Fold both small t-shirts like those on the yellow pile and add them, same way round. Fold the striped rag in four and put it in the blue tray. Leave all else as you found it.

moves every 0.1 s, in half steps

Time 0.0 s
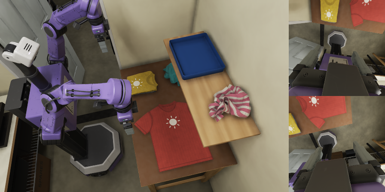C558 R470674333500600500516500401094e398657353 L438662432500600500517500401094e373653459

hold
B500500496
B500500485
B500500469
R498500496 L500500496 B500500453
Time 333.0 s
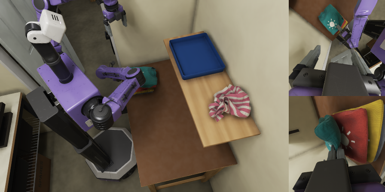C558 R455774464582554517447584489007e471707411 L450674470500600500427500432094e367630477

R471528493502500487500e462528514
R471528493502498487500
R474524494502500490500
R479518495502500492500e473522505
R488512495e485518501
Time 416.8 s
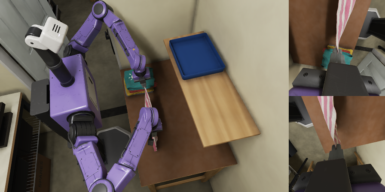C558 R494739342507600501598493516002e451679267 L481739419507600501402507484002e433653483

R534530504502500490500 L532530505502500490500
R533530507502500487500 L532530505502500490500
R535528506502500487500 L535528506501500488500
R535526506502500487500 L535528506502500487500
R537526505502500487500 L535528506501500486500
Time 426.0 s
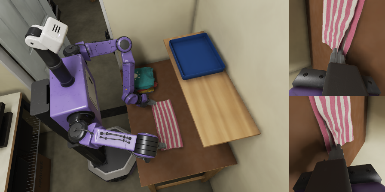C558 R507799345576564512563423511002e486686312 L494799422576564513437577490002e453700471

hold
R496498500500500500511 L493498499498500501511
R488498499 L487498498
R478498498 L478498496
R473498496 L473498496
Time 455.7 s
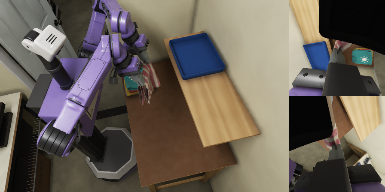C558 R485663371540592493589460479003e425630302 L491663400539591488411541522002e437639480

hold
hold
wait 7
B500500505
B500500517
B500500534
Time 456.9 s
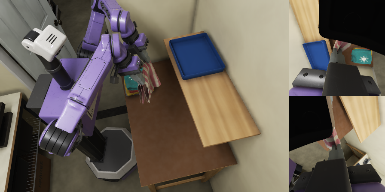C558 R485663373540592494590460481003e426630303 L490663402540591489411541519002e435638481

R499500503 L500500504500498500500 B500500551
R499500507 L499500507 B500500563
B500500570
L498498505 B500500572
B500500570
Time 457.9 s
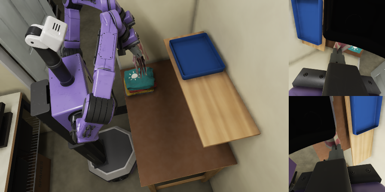C558 R482663412539592508590460515003e453630325 L476663441541591504410541485002e396638493

L502500495
R502500495
R501500497500500500500 L499500498500500500500
hold
L499500503
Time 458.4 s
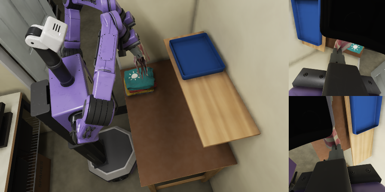C558 R482663411539592509591460514003e453630324 L477663440541591504410541486002e396638493

hold
hold
hold
hold
hold
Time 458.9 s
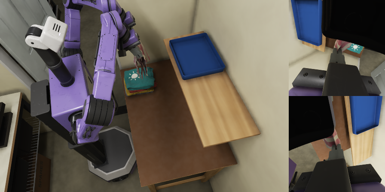C558 R482663410539592509591460514003e453630324 L477663440541591504410541486002e396638493

hold
R509498504499500498500 L508498502501500497500
R519496506500500496500 L521496505500500496500
R535494511501500493500 L537494510501500493500
R546492514502500490500 L547492516502500490500
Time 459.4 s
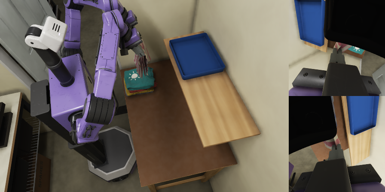C558 R486662412542590509589457514003e454630325 L481662441543590504411543486002e397639493

R554490516503500489500 L552490517503500489500
R554490516502500487500 L555488518502498487500
R554488516502500487500e517510516 L554488516502498487500
R551490516502498487500e520512516 L553488515502498487500
R552488517502498487500e520512516 L554490516503500489500
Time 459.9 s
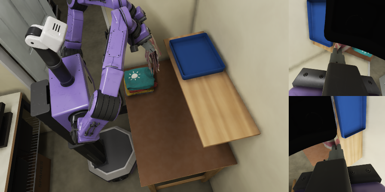C558 R498660416549586511585450514003e457632329 L493660445551586506415551486002e402639491

R554490516502500487500 L554490516502500487500
R554488516502500487500 L554490516502500487500e527510499
R554490516502500487500 L552488517502500487500
R552490517502500487500 L554490516502500487500
R553494515501500486500 L553494515502498487500
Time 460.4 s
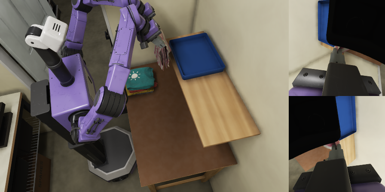C558 R509658419556582512581443513003e460634333 L504658448557582507419558487002e408641490

R554498512501498486500 L555498514502498487500
R556498511502498487500e521516509 L554498512502498487500
R556498511502498487500e522518511 L554500512502498487500
R557500513502498487500e520518512 L554498512502498487500
R555500514502498487500e516516512 L553500515502498487500
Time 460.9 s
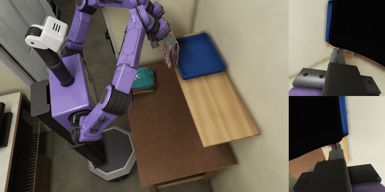C558 R523658423564575514574434513003e464637337 L518658451565575509426566487002e414643488

R555500514502498487500e516516512 L552498513501498486500
R554498512502498487500e516516512 L552498513501498486500
R556498511501498486500e516516512 L552498513501498486500
R556498511501498486500 L554500512502498487500
R556500511502498487500 L554500512502498487500
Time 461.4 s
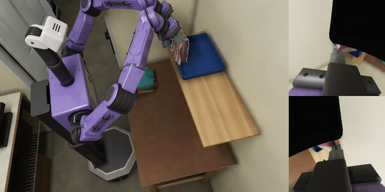C558 R535658425571569516567427513003e468641340 L530658454572569511433573487002e419645486

R555500514502498487500 L554500512502498487500e528514489
R554500512502500487500 L552500513502498487500e528516489
R554504512502500487500 L552502513502498487500e528518489
R553506510503500489500 L554506512503500489500
R555508509503500489500 L553508510503500489500
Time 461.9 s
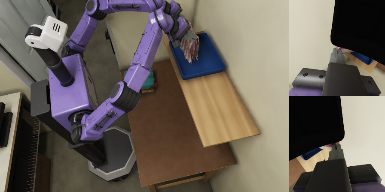C558 R548658428576562518561422512003e471645345 L542658457577562512439578488002e426648483

R555508509502500490500 L555508509502500490500
R555508509502500490500 L553508510502500490500
R553508510502500490500 L554508512502500490500
R553508510503500489500e514528522 L551508511503500489500
R553508510503500489500 L551508511503498489500
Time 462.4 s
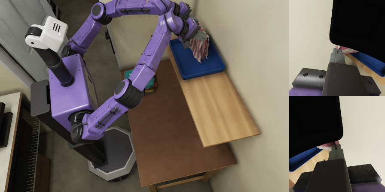C558 R560660431580556519555417511003e473650350 L554660459582556513445583489002e432652478

R552512508502500490500 L552512508502500490500
R552514508502500490500 L550516509502500490500
R549520508502500490500 L549520510502500490500
R546522510502500490500 L546522510502500490500
R538520507502500492500 L539520509502498492500
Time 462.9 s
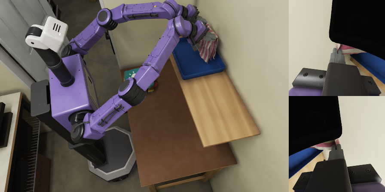C558 R571665433584551519550414510003e475657357 L566665461585551514450586490002e439658473

R528516506 L528516506502500495500
L515508503
R504502500 L505502502501500497500
R500498500499500498500
hold
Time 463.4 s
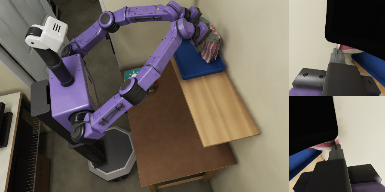C558 R574666433585549520548413510003e476659359 L568666462586548514452587491002e441660471

hold
hold
hold
hold
hold
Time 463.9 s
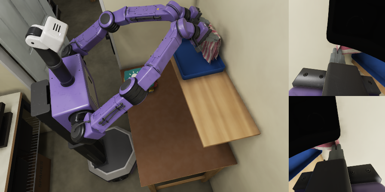C558 R574666433585549520548413510003e476659359 L568666462586548514452587491002e441660471

hold
hold
hold
hold
hold
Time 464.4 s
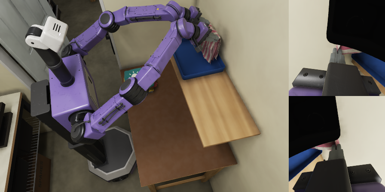C558 R574666433585549520548413510003e476659359 L568666462586548514452587491002e441660471

hold
hold
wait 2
R503500501501502497500 L503500501501500497500
R505500502502502495500 L505502502500500496500
R510502502502500490500 L511502503502500490500
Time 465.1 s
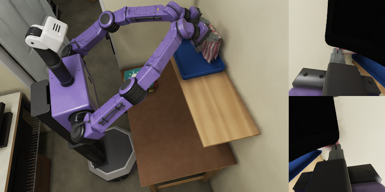C558 R575666434586548519547412509003e476659359 L569666462587547514453588491002e441660471

R514504501502500487500 L514502504502498487500e502510508
R516504500501500486500 L515502503502498487500e504510507
R516504500503500485500 L517504502502500487500e503508505
R516502500503500485500 L517504502501500486500e502504504
R516502500504500486500 L515504503503500485500
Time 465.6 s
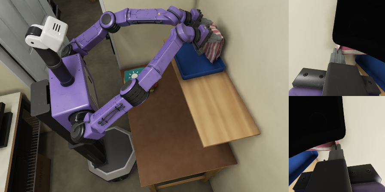C558 R578667434590537521537407507003e477659358 L573667462591538515463593492002e442662472

R516502500502502487500 L514502504503498485500
R514504501501502486500 L514502504504500486500
R514504501503500485500e505508497 L513504502502500487500
R514504501503500485500e507508496 L513504502502500487500
R512504501502500487500 L512504501502500487500
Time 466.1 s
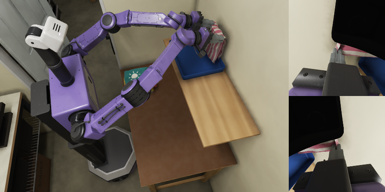C558 R582668435594527521527404505003e478661357 L576668463595528516473596494002e442663472

R509502500502500490500 L510502502502500490500
hold
L501500502501500497500
hold
hold
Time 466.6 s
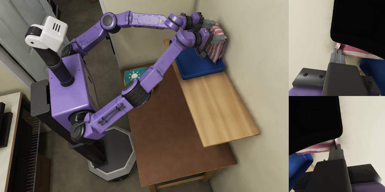C558 R582669435595524522523403505003e478661357 L577669463596524516476597495002e443663472

hold
hold
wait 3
Le498492492
Le497482486
Le494476480
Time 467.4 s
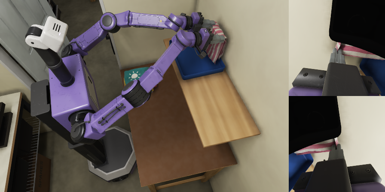C558 R583669435595524522524403505003e478661357 L577669463596524516476597495002e442662471

hold
hold
hold
hold
hold
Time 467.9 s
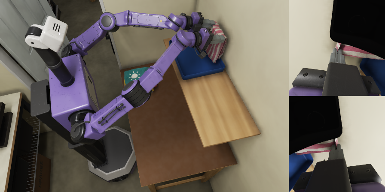C558 R583669435595524522524403505003e478661357 L577669463596524516476597495002e442660469

R495502498 L496502500
R492508498 L490508498500498500500
R485514497499502503500 L483514498501498502500
R480520497498502505500 L478518498499498503500
R475522495498500505500 L476522497498500505500
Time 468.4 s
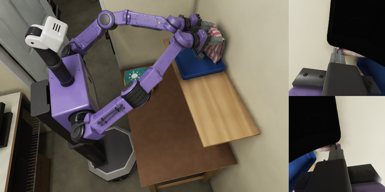C558 R580671434594526521525403505003e478660356 L574671463595525517475597495002e440658471

R472522494498500505500 L472520494499500507500
R471520493499500507500 L472520494499500507500
R471520493499500507500 L471520493499500507500
R474518494499500507500 L472520494499500507500
R475520495497500506500 L475520495499500507500
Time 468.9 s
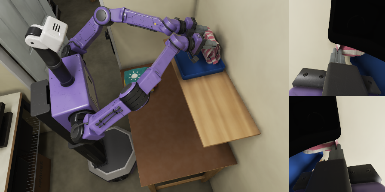C558 R574676433593530521530405506003e477656351 L568676461594531516470595494002e436654475

R475522495498500508500 L475522495498500505500
R475524495 L475524495498500505500
R475522495499502507500e501496486 L475524495499500507500
R475524495 L475522495499500507500
R475522495499500507500 L475522495499500507500
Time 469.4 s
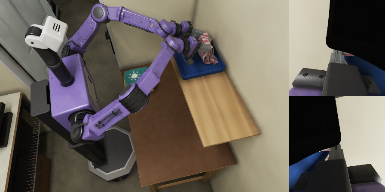C558 R568681432591535520535406507003e477654348 L562681460592535516465594493002e433651477

R475524495498500505500 L475522495498500505500
R475522495499500507500 L475522495498500505500
R475522495498500505500 L475522495498498505500
R475522495499500507500 L473524496499500507500
R475524495498500505500 L475524495499500507500
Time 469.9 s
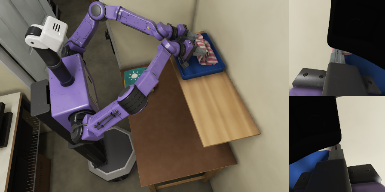C558 R563686431590539520538408508003e477652345 L557686459591539516462592492002e430649479

R475524495498500508500 L475522495499500507500
R475522495 L475522495499500507500
R475520495499502507500 L473522496499500507500
R472522494499500507500e500498491 L473522496498500508500
R472520494498500508500e502500490 L472520494498498508500
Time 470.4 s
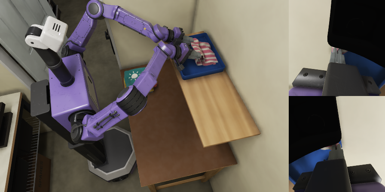C558 R556691430587544520544410508003e476651344 L551691458588545515456589491002e427648481

R472520494498500508500 L472520494498500508500
R472520494498500508500 L471520493498500508500
R472520494498500510500 L472520494499500507500
R472520494498500510500 L472518494500500509500
R471518493498502510500 L470518495498500510500
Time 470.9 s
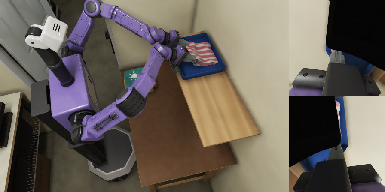C558 R550696429584550519550414510003e476650341 L544696457585550515451587490002e424646482

R469516494498500508500 L469516494498500510500
R469512494498500508500 L468514492498500510500
R472510494498500508500 L474508494499500507500
R479506495 L479506495499500507500
R489504497 L488504499
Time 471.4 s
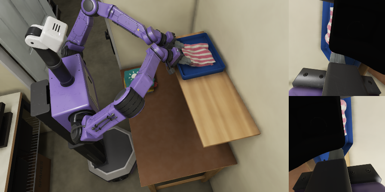C558 R544698428581555518554417511003e474648340 L538698456582555514446583490002e421644483

L496502500
hold
R500500500
hold
R495498498501500502511 L497498499498498501512
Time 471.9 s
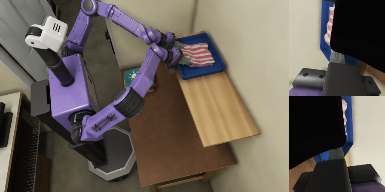C558 R544699427581555518554417511003e474648340 L538698456582556514445583490002e421644483

R482494496500500504500e499498489 L482496496497500504500
R464486492498500510500e495490482 L465488494498500508500
R447470490497500520500e488484477 L447472490496500518500e467486515
R440456489495500525500 L440458489495500525500
R453462493495498521500 L454464490495500521500
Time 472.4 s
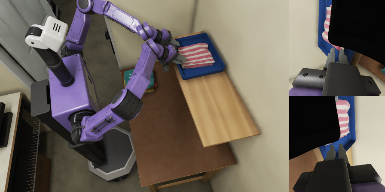C558 R536694426575563518562423512014e472645336 L531694454577563513438578487014e416642485

L477480494
hold
R504502500
R504502500501502502500
R499500498
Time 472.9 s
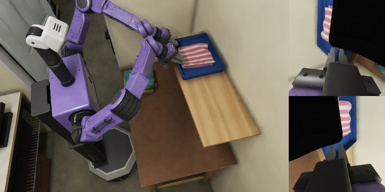C558 R534692425572567517566426513014e472644336 L528692454573567512434574486014e414641486

hold
hold
hold
R492494489500500500508 L491494496500500500508
R477486474500500500524 L474488489500500500523
